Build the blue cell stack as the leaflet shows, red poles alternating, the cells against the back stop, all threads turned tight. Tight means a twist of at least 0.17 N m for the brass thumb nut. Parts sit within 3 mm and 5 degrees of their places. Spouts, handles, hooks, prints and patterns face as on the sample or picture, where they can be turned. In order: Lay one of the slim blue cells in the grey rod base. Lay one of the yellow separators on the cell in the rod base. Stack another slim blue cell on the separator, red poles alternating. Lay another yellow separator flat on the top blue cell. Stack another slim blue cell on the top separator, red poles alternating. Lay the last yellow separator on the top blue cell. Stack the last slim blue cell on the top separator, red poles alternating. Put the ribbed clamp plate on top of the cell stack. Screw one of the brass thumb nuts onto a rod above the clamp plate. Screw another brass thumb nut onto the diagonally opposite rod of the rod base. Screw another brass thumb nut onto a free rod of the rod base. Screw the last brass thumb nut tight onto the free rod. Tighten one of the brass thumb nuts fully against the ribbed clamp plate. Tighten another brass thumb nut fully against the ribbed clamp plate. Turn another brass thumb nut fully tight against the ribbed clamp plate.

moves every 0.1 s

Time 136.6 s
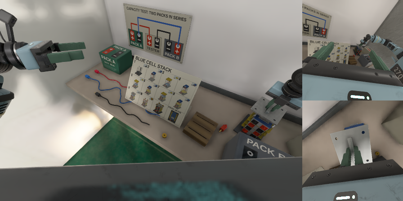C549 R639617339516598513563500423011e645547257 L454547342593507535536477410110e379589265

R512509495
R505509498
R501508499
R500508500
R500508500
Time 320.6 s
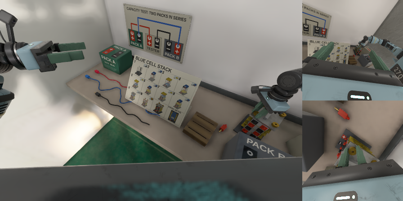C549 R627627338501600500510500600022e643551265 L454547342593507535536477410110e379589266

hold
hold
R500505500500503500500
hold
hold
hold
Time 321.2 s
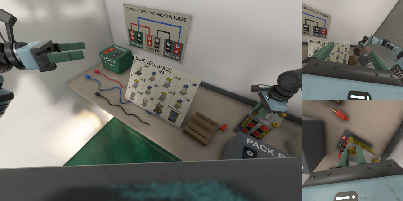C549 R627627338501600500514500599022e643551265 L454547342593507535536477410110e379589266

hold
hold
R500505500500520501500
R500505500500535501500
R500505500500527501500
R500505500500512500500
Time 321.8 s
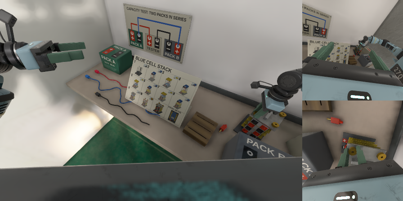C549 R627627338500600500544500590023e643551265 L454547342593507535536477410110e379589266

hold
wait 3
R500505500500502500500
hold
hold
R501505500500520500500
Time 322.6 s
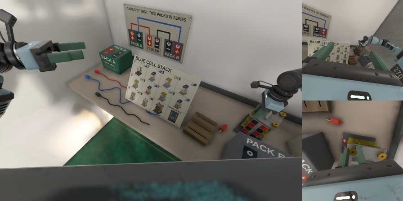C549 R627627338500600500546500589023e642551265 L454547342593507535536477410110e379589266

R501505500500535500500
R501504500500527500500
R500504500500511500500
hold
hold
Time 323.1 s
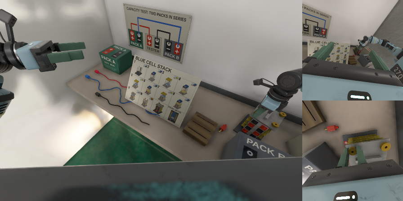C549 R627627338500600500573500569023e642551265 L454547342593507535536477410110e379589266

hold
hold
hold
R500502501
R500500501
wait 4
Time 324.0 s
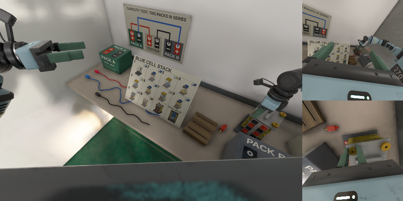C549 R627627338500600500573500568023e642551265 L454547342593507535536477410110e379589266

R500500501501500500510
hold
R500500500
hold
R500500499500495500500
R500500500500479500500e500497501
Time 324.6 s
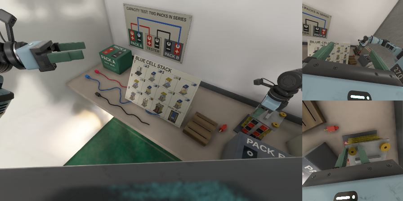C549 R627627338500600501571499570033e643551264 L454547342593507535536477410110e379589266

R500500500500463500500
R500500500500455499500
R500501499500454499500
R500500500500454499500
R500500500500454500500
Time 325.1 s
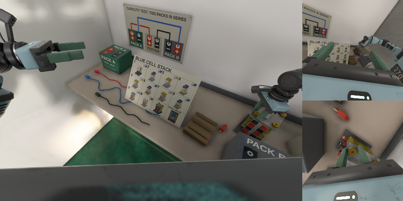C549 R627627338500600501500499600033e643551264 L454547342593507535536477410110e379589265

R500500500500454500500e499497502
R500500500500454499500
R500499500500454499500
R500502499499459499500
R500500500500476500500
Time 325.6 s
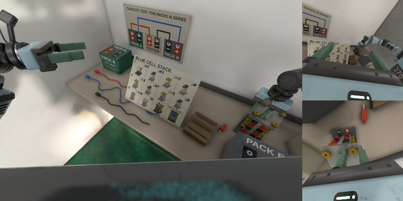C549 R627627338500600500425500566033e642551265 L454548342593508535536477410110e379590266

R500500500500492500500
R500500500
R500500500500500500500
hold
R500500500500500500483
hold
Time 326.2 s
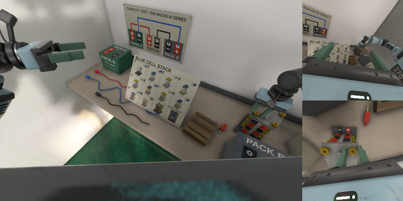C549 R627627338500600500420500561029e642551265 L454547342593507535536477410110e379589266

hold
hold
R500501500
R500504500
R500506500500504500490
R500507500500520500500
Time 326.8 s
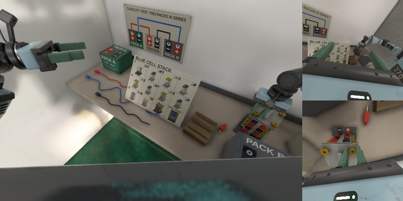C549 R627627339500600500424500565023e642551266 L454547342593507535536477410110e379589266

R500507500500533501500
R500506500500524501500
hold
hold
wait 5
R500503500
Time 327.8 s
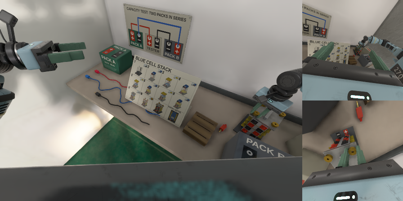C549 R627627339500600500445500583022e642551265 L454547342593507535536477410110e379590266

R500501500500500501513
hold
R499500500
hold
hold
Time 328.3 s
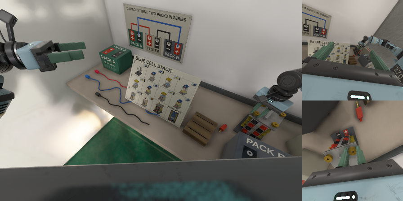C549 R627627338500600500445500584022e642551265 L454547342593507535536477410110e379589266

hold
hold
hold
R502490500500499500500
R504480500500497500500
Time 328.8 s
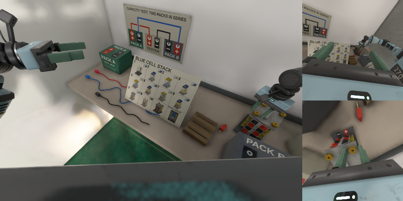C549 R627624339500600501444499583035e642551264 L454547342593508535536477410110e379589266

R511483499500491500500
R518493498500486499500
R523498499500483499500
R524499500500482500500
R523500499500482500500e501496499
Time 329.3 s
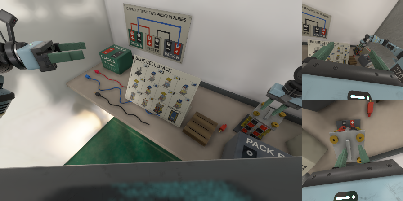C549 R637621338500600500425499566035e643550262 L454547342593508535536477410110e379589266

R523500499500483500500
R523499499500483499500
R523499499500482499500
R523499499500482500500
R522500499500483500500
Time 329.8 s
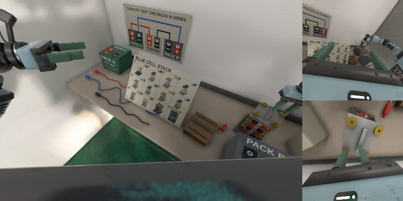C549 R650620338499600500406499535035e644549261 L454547342593507535536477410110e379589266

R520504499500484499500
R517509499500487499500
R510514500500493500500
R503516500
R500511500
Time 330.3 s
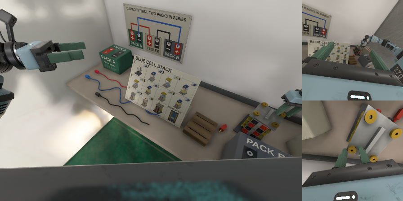C549 R656625337499600500402499520035e643551263 L454547342593508535536477410110e379589266

R500504500500500499500
hold
hold
R500500500500500500497
R500500500500500500497
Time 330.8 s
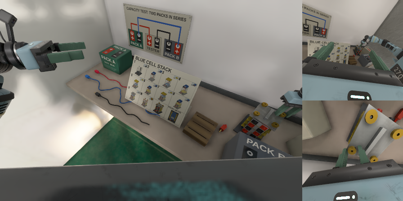C549 R656626337500600500402500520032e643551263 L454547342593508535536477410110e379589266

R500500500500496500500
R500500500500478500500
R500500500500459500500
R500500500500451499500
R500500500500449499500e500498500
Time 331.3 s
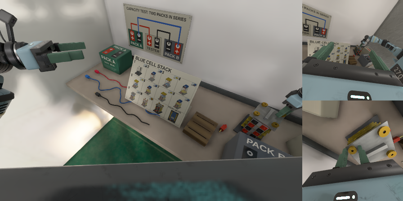C549 R656626337500600500408500460032e643552263 L454547342593507535536477410110e379589266

R500500499500448500500
R500500500500448500500
R501500500500448499500
R500500500500448499500
R500500500500448499500
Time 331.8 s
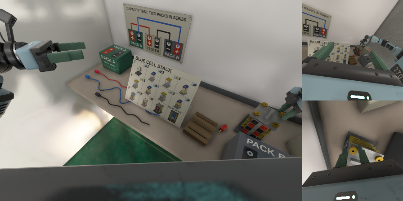C549 R656626337500600500482500402032e643552263 L454547342593507535536477410110e379589265

R500500500500448500500e499497500
R500500500500448500500
R500500500500448499500
R500502499500448499500
R500499501501452500500
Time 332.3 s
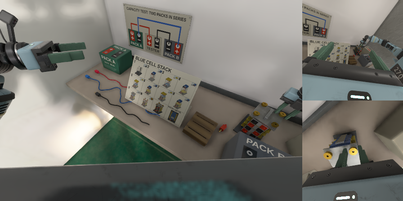C549 R656627338500600500572500430032e643552264 L454548342593508535536477410110e379590266

R500500500500470500500
R500500500
hold
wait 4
R500500499
R500500498
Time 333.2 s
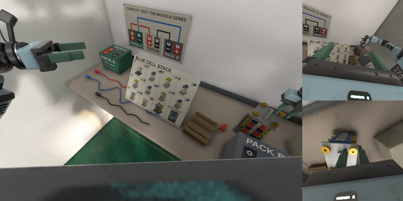C549 R656627338500600499583500444032e643552264 L454547342593507535536477410110e379589266

hold
hold
hold
R500500500500500500489
hold
hold
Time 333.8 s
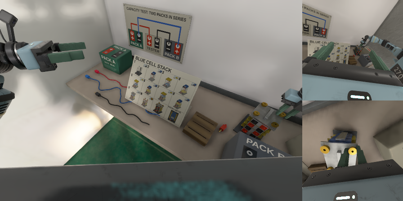C549 R656627337500600500583500444023e643552263 L454547342593508535536477410110e379589266

hold
R500500500500512500500
R500500500500533500497
R500500500500548500500e500497501
R500500500500552501500
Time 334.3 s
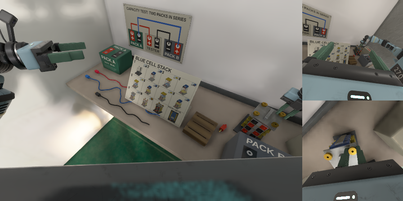C549 R656627337500600500552499415023e643551263 L454547342593508535536477410110e379589266

R500500500500553501500
R500500500500554501500
R500500500500554501500
R500500500500554500500
R501500500500554500500e500497500
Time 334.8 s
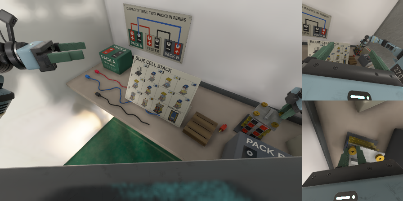C549 R656627337500600500456500410023e643552263 L454547342593507535536477410110e379589266

R500500500500554501500
R500500500500554501500
R500500500500554501500
R500500500500554501500
R500500500500553501500
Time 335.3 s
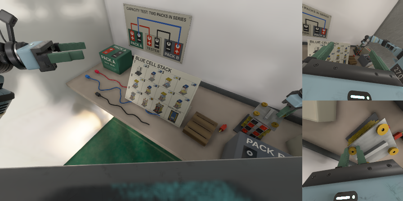C549 R656627337500600500401500489023e643552263 L454547342593508535536477410110e379589266

R500500500500554501500e500497500
R500500500500554501500
R500500500500554500500
R500500499499554500500
R500500500500553501500
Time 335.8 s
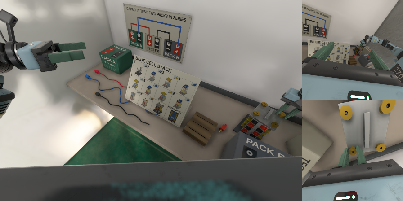C549 R656627337500600500437500578023e643551263 L454547342593508535536477410110e379589266

R501500500500554501500
R501500500500542501500
R500500500500521500500
hold
hold
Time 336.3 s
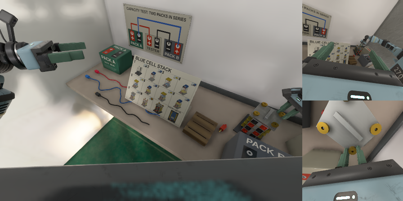C549 R656627337500600500491500600023e643552263 L454547342593508535536477410110e379589266

hold
hold
hold
hold
R499500499
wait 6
R499500499500500501490
R499500499500500501490
R499500499500499500500
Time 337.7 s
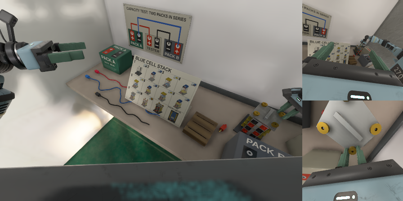C549 R656627337500600500491500600023e643552263 L454547342593508535536477410110e379589266

hold
R499502499
R499505499e500498502
R499506499500511500500
R499507499500530501500
R500506499500532501500
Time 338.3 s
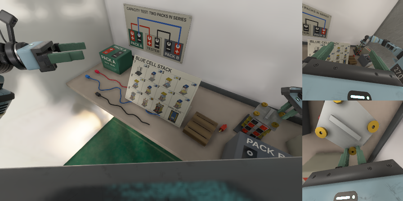C549 R657627337501600501504499600022e643551263 L454547342593507535536477410110e379589266

R500506499499518501500
hold
R500506499500502500500
hold
hold
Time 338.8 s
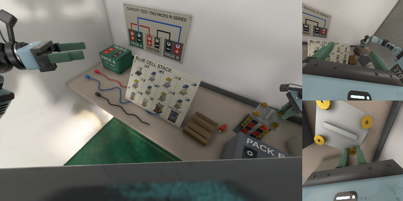C549 R656627337500600500526500597022e643551263 L454547342593507535536477410110e379589266

hold
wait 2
R500506499500521500500
R500506499500538501500
R500506499500528501500
R500506499500511500500
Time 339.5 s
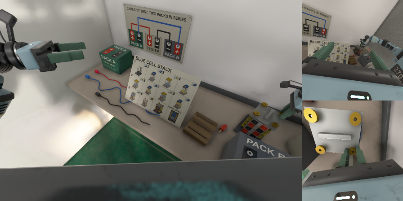C549 R656627337500600501557499582022e643551263 L454547342593507535536477410110e379589266

hold
hold
hold
hold
hold
R500506499499521501500
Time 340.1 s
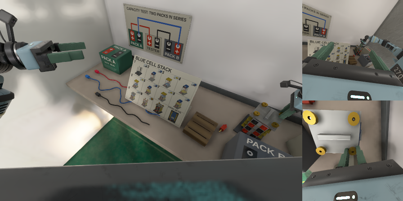C549 R656627337500600501562499579022e643551263 L454547342593507535536477410110e379589266

R500506499499538501500e499498502
R500506499500529500500
R500506499500512500500
hold
hold
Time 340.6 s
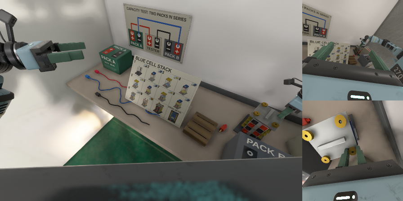C549 R657627337501600500584499555022e643550263 L454547342593507535536477410110e379589266

hold
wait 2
R500506499499521501500
R500506499499538501500
R500506499500529501500
R500506499500512500500
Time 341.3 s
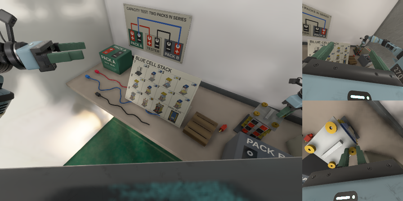C549 R657627337501600500597499525022e643551263 L454547342593507535536477410110e379589266

hold
hold
hold
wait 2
R500503499
R500500499
